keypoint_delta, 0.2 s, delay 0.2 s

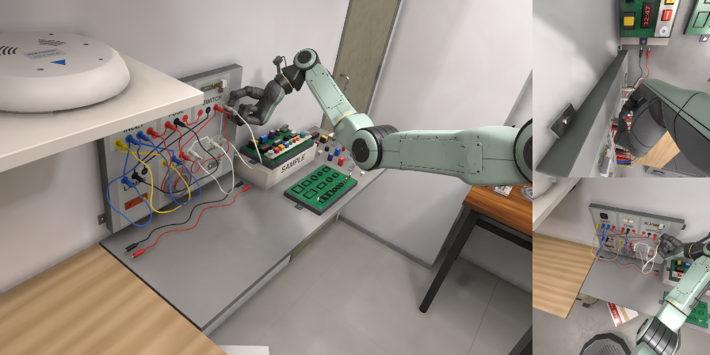R -47 502 1081, -96 6 -29, 8 99 -6, 0, tips 19 44 128, 24 67 132, 8 54 76, -13 51 68. Base. Camera 790, 7 55 83, 99 -13 0

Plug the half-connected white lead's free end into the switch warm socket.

R491500508499496500499505499t507524485i506475481m500500500r500500500 B500500500
